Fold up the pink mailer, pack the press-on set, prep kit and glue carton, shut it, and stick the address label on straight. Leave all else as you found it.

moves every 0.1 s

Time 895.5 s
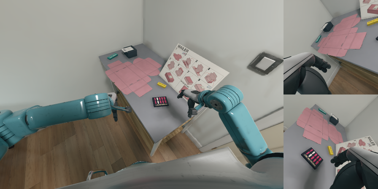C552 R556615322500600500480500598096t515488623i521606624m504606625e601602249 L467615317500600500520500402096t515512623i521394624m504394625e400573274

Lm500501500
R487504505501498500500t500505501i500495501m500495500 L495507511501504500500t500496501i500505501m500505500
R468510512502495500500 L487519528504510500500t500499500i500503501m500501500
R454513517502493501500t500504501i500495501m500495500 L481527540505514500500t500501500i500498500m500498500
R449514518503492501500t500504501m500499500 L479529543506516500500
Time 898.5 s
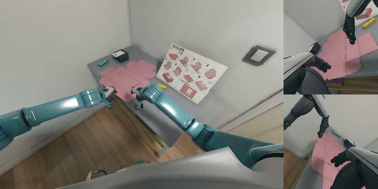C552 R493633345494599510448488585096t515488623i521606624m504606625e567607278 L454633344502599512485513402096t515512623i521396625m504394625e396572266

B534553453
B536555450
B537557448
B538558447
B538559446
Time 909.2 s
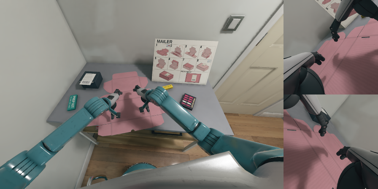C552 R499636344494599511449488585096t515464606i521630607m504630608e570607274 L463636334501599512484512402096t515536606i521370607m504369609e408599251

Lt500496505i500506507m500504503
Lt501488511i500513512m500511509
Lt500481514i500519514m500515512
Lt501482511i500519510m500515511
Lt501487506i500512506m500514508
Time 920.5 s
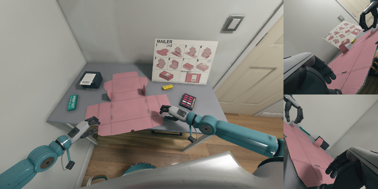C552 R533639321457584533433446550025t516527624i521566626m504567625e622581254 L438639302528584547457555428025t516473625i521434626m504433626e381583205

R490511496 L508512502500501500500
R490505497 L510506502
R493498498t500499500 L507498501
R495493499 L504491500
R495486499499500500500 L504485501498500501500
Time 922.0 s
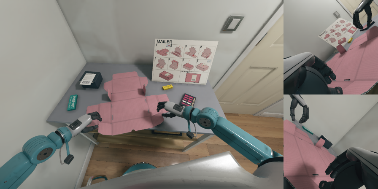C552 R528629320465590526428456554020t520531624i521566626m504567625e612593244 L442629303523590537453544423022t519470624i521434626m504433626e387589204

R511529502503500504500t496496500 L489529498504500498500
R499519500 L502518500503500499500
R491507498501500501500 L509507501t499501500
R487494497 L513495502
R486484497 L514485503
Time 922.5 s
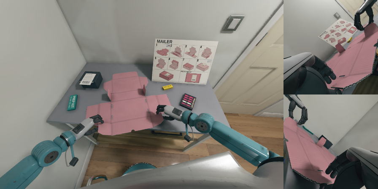C552 R527635319461588529430452552025t516527624i521566626m504567625e613593244 L443635303525588541454548425025t515473625i521434626m504433626e388590204

R483480496501500502500 L518481503502500499500
R478481494503500504500 L522480503504500497500
R473485493504500505500 L527485503506500496500
R470491493504500506500t500500501 L531492503506500496500
R468499493504500506500t500500501 L533500504505500496500
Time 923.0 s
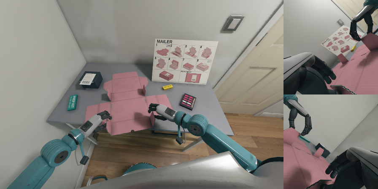C552 R514628317455582534434443550025t515526625i521566626m504567625e604601239 L457628305529583548457556430025t514473625i521434626m504433626e398599202

R468507493504500504500 L533506505505500497500
R470515494502500503500t500501500 L529514505
R474520495 L525520504
R483520496 L518520503
R491517498 L510517502500500499500
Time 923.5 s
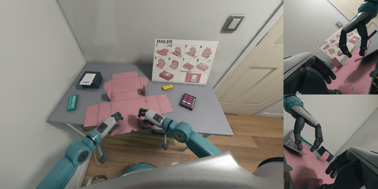C552 R501636314452580536436440548025t514527625i521566626m504567625e592607236 L470636308531580551458560432025t514473625i521434626m504433626e411607204

R496512499 L503512501
R499507500 L501507500t502500500
R499488500500500499500t501499500e492503492 L500489500499500501500
R499464501499500498500 L501468501498500502500t502501500e512504496
R508454508498500498500 L501459508496503503500e506504512
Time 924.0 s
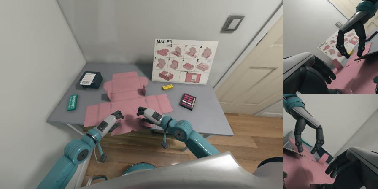C552 R500631314453581535436441548024t515527624i521566626m504567625e588609234 L470632308530581550458559431024t516473624i521434626m504433626e413608203

R520460516498500498500 L502467517494507505500t499501500e494502535
R530475527 L503483526493511507500e485498552
R538488533 L503496529492513508500t499500500
R543496536 L503503530491514508500
R545499536e541470529 L504503530491514508500
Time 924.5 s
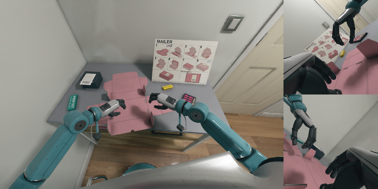C552 R519619329454582534434443549025t515527625i521566626m504567625e602602247 L472625321527591531436541435025t515473624i521434626m504433626e407606229

R546501535501500501500e539466526 L504504530492514509500
R547503533e533467522 L504504530492514508500
R549506532501501501500e518479513 L504507530492513508500
R548508532 L503512528493512508500
R541514527501500501500 L502521519495509505500
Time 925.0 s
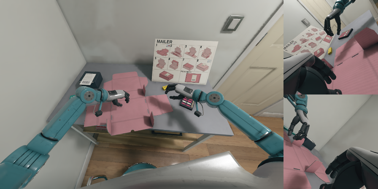C552 R544622347453581535435441549025t515527625i521566626m504567625e614590256 L473630336518598512417522449025t515473624i521434626m504433626e410597255

R530523520501500502500 L501529509
R515532511 L500525502500501501500
R502536504
R497527500 L500502500500500500500
R498513499
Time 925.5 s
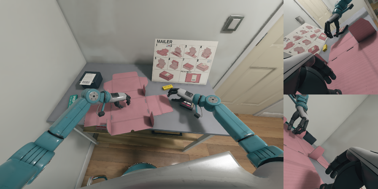C552 R549637351452580536437440548025t515527625i521566626m504567625e604599257 L474638337518598510416521450025t515473624i521434626m504433626e413597258

hold
hold
hold
R498507500 L499510500500499500500
R495513499 L499518499
R490510498 L499514499
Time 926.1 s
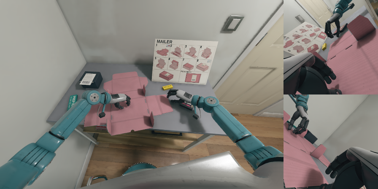C552 R548640351452580536436440548025t515527625i521566626m504567625e602601257 L473641337518598511416521450025t515473624i521434626m504433626e414598257

R489502498
R492495499 L500504500
R496490500
R496485500501499500500
R495484499e509493501 Lt499501501
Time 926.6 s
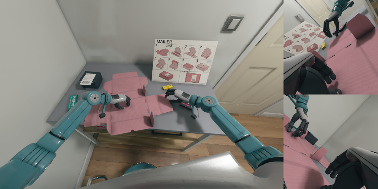C552 R544637350452580536436440548028t513524625i521566626m504567625e602600257 L473642337517598511416520449024t516472624i521434626m504433626e414598257

R494484498503498504500t503504499e503499498
R492485496505496508500t504505499
R488487495506495511500t505506499 Lt498502500
R485488495507495511500t506507499
R484491495507495511500t508508499 L500505499
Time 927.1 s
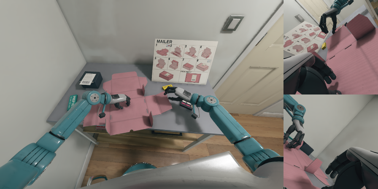C552 R540628349441570540441429538028t511524624i521566626m504567625e600602255 L473641337517598511416520449027t513475625i521434626m504433626e414598258

R484496495506495511500t508508499 Lt501499500
R485510496503495507500t509506499
R487523498501495503500t508499501i500503500m500503500 Lt503498500
R487526499500495501500t508490502i500506500m500505500 Lt503499500
R487518502500495501500t501492502i500503500m500502500 Lt503499500
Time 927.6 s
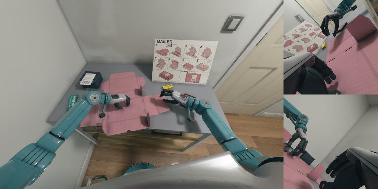C552 R534632347431562538446421529022t519531623i521568626m504569625e590607257 L473641337517598511416520449025t513474624i521434626m504433626e414598257

R487501502500495498500t496489501i500506500m500506500
R485484502500494495500t495495500i500501499m500501500 Lt503499501
R481474501501494494500t497492500i500506500m500506500
R478473500501494495500t499498500i500501500m500501500e512490512
R474472499501493495500t499494500i500506500m500506500e510490515 Lt504499500
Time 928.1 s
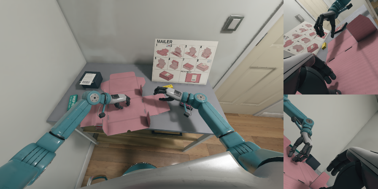C552 R524626347432566531437425522042t516518624i521575626m504575625e593604263 L473641337517598511416520450025t514473625i521434626m504433626e414598258

R471473498501492495500t500490500i500510500m500510500e505491518
R468477497502492497500t500488500i500513500m500512500e498495518
R467483495503492499500t500491500i500509500
R466489495502493500500m500504500 Lt504500500
R472493496501495500500t500503500i500498500m500497500
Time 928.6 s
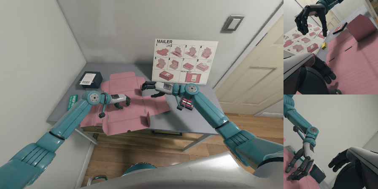C552 R508615345432569524431428510067t515506625i521588626m504588625e591602271 L473641337517598511416520450025t515473624i521434626m504433626e414598257

R501490497500497498500i500496500m500496500
R530485497500499495500t500506500i500494500m500494500
R534482494503501491500t500510500i500490500m500490500
R521482489506502487500t500504500i500498500m500499500 L502502498
R509483487507503484500t501516498i500490499m500495499 L501488498
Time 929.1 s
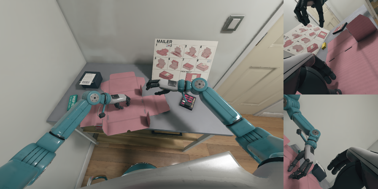C552 R516608341441576527422437507048t515515625i521579626m504578625e601595271 L473641337517598511416520450024t516472624i521434626m504433626e414598257

R504485486508503484500t500502500i500496500m500496500 L500472499
R501490484509502485500t500505500i500491500m500489500 L495461503500502501500t499501500
R499497481510500485500i500495500m500490500e515484500 L488462506499504502500t497500500
R498504479511499486500t499503500i500495500m500495500 L477470510498509505500
R497509478512498487500t499503500i500496500m500497500 L467478515497512507500t498500500
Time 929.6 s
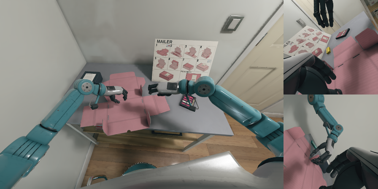C552 R517605333464583542408461500031t515523624i521570625m504568625e611587271 L468625339514599508412517455025t516473624i521434626m504433626e409591263

R495512477512498487500t500504500 L463483518496514508500
R495512477512498486500t501508498i500494498m500497499 L463487520496514508500
R496512477513498486500t501516496i500489497m500494498 L465497526497512508500
R496514478513498487500t500501500i500499500m500499500 L469506529498510508500
R496518482513498488500t500503500i500498500m500499500 L482506519
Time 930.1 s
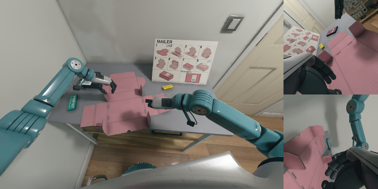C552 R516611321482578560402485490012t516534622i521560624m504563624e610591265 L449621351502600501403502476025t515473624i521434626m504433626e413575278

R496522486514497489500t499492502i500506502m500504501 L493503507
R496526488515497489500i500505501m500503501 L498501500500500501500
R496526490514497490500
R498517495509498494500
hold
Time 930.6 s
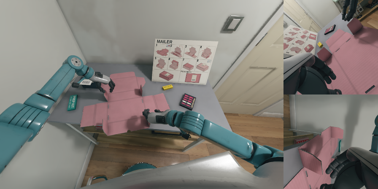C552 R514622316491564576401505484025t515527624i521567625m504567625e606597256 L447622352500600500403500477025t515473624i521434626m504433626e414573280

hold
hold
R503497503495502504500 L507498486501495496500
R506494507490504508500 L514495471502490493500
R507492509487506510500 L523501467503487491500
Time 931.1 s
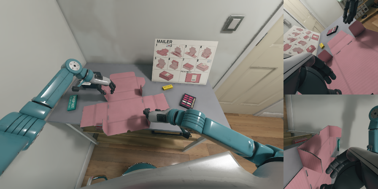C552 R515622318490568572401499487025t515527624i521567625m504567625e608596257 L450621346504600502405505471025t515473624i521434626m504433626e408580273

R508492510486506511500 L534510474503485491500
R509493511486506511500 L540520481503485491500
R509493512486507511500 L537526484503487491500
R508492511486507511500 L525532489503491494500
R509492511486506511500 L511536495
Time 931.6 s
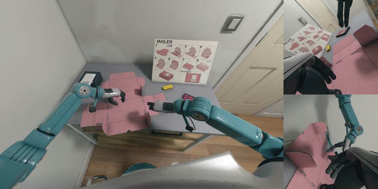C552 R519618323482582554403478502025t515527624i521567625m504567625e612590261 L467631337517598510416520450025t515473624i521434626m504433626e409595258

R512495513487507512500e509490502 L503534499500499499500
R515498517488508513500e509490500 L500528500
R519501521489508513500e511487500 L500517500
R524504526491509513500e512485501
R527508530492510514500e510487501
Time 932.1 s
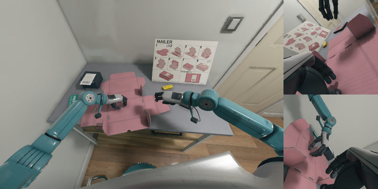C551 R528617332469586540412458522025t515527624i521567625m504567625e618584262 L468642337518598511417521449024t515472624i521434626m504433626e412598256

R530510532492510515500e505493499
R531510533493511514500 Lt499502501
R530510533493511514500
R525517528494510513500 L500507499
R518526522495508510500
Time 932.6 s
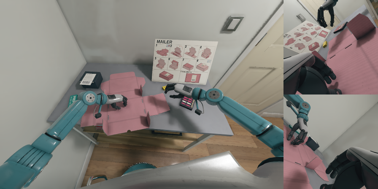C551 R542623348454581536431442543025t515527624i521567625m504567625e615588260 L468642337518598511417521449024t516472624i521434626m504433626e412598256

R508534513497505506500
R499536505
R496527500 Lt499503501
R498512500
hold
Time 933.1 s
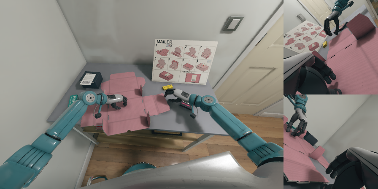C551 R544637351451580536436440548025t515527624i521567625m504567625e604598259 L468642337518598511417521449024t516472625i521434626m504433626e412598256

Lt498504500
hold
R498503501
R495509500
R491512499t500497500i500503500m500503500
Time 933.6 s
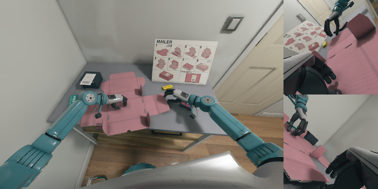C551 R543638351452580536436440548025t515527624i521567625m504567625e603599259 L468642337518598511417521449024t515473624i521434626m504433626e412598256

R486508499 Lt498504501
R484499500501500501500t500496500i500503500m500503500
R487491500501499502500t501495500i500503500m500503500
R492485500502498504500e503499500
R494482499504498506500
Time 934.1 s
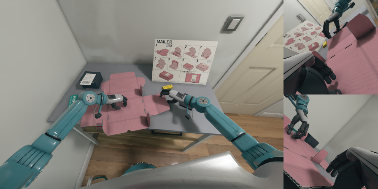C551 R536636350449578537437437546035t515521624i521572625m504572625e601600259 L468642337518598511417521449025t515473624i521434626m504433626e412598256

R493482497505497507500t501499501m500501500
R491483497506496508500
R490485497506496508500
R489490496505496509500t501501500 Lt498505502
R488496496505495509500t501502500
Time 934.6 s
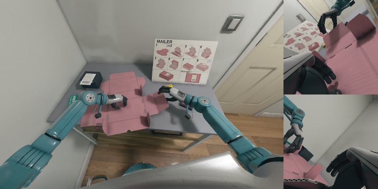C551 R531628349436566540444425535038t515519625i521572625m504572625e596604257 L468641337518598511417521449025t515473624i521434626m504433626e412598256

R490507498503495505500t501503499
R492516500501495502500
R492522499500495500500t501503499
R491518500500495499500t501498500i500504500m500504500
R488501501500495497500t501496500i500506500m500505500
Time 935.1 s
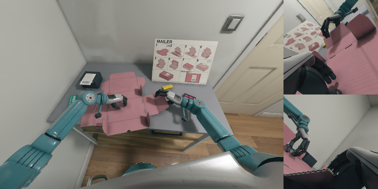C551 R527634347430561536445421527039t515519624i521573625m504573625e589607260 L468641337518598511417521449025t515473625i521434626m504433626e411598256

R483484502500495495500i500504500 Lt498505500
R479474501500494494500t502493500i500507500m500507500e513490513
R475472501501494494500t502497500i500503500m500503500e512489516
R472472499502493495500t502493500i500507500m500507500e508489518
R468474498502492496500t502493500i500508500m500508500
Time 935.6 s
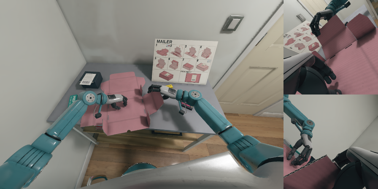C551 R516623347433568529435427519058t515508624i521581625m504581626e593602267 L468641337518598511417521449025t515473624i521434626m504433626e411598256

R466479496502492497500t502493500
R465485495502492499500
R466491495502493500500t501500500
R470496497501495501500t501502500
R483499499t500503500
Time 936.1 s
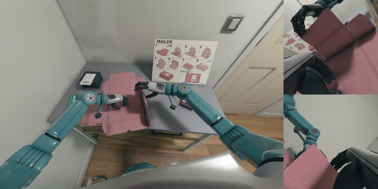C551 R499615344431569523431428508072t516501624i521588625m504588625e588601275 L468642337518598511417521449025t515473624i521434626m504433626e412598256

R494500500t500504500
hold
Rt500504501
Rt500504501
hold
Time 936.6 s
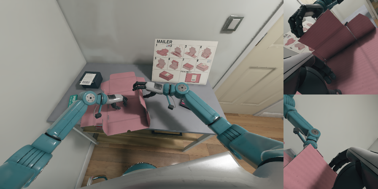C551 R497615344431568522431428508069t516504625i521588625m504588625e587602276 L468642337518598511417521449025t515473624i521434626m504433626e412598256

Rt499504500
hold
R499501502
hold
Rt500501500
hold
R501501501t500502500i500499500m500499500
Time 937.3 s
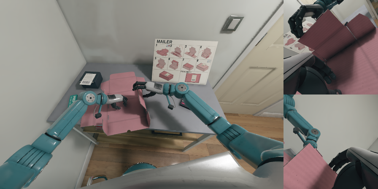C551 R497615344431568522431428508067t515507624i521588625m504588625e587602276 L468642337518598511417521449025t515473624i521434626m504433626e412598256

R515495500499500498500t500501500
R534488499499500496500t501512500i500492500m500496500
R536483495502501492500t501523498i500485499m500492499
R524482491505502488500t502525497i500484499m500491499e538475500 L499507499
R512483488507502485500t501516497i500491499m500495499e535471504 L499495499
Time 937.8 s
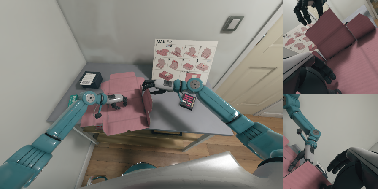C552 R511608341442577527422438507032t516529623i521572625m504580625e601594275 L468641337518598510417521449025t515473624i521434626m504433626e412598256

R506484487508503484500t501516495i500487497m500488498e528472506 L498479499
R502488484509502484500t501515495i500487497m500487498 L496464502500502500500t500502501
R499494481509501485500t501513496i499488497m500488498 L491460504500504502500t501497500
R498502480510500486500t501510497i499491498m500491499 L481466509499507504500
R497508479512499486500t498483507i500510504m500504503 L470475513497511506500t501497499
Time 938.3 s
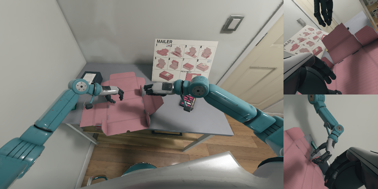C552 R512605332465583543408461500000t517546618i520558622m504564623e610585276 L462625339514599508412516455026t514475625i521434626m504433626e407592260

R496511477513498486500t498481507i501509504m500502503 L463481517496514507500
R495512477512498487500 L462484519496514508500
R496513478512498487500 L464493524497513509500
R496513479512498487500 L467504529498511508500
R496516481513498488500 L477507523498507506500
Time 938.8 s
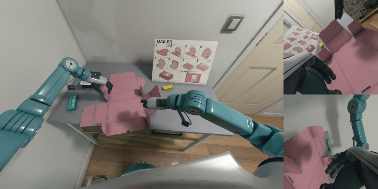C552 R510612321482578560402485490024t515527625i521566625m504567625e608590271 L443621350502600500403502476025t515474624i521434626m504433626e409576276

R496520484514498489500 L490504511
R496524487515497489500
R496527489515496489500
R497521493511497492500
R499510497 L500501500
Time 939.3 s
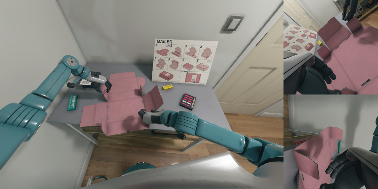C552 R509622316491565576401504484024t515527625i521566625m504567625e604597262 L442622352500600500403500477025t515474624i521434626m504433626e412572280

hold
hold
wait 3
R500499500
hold
hold
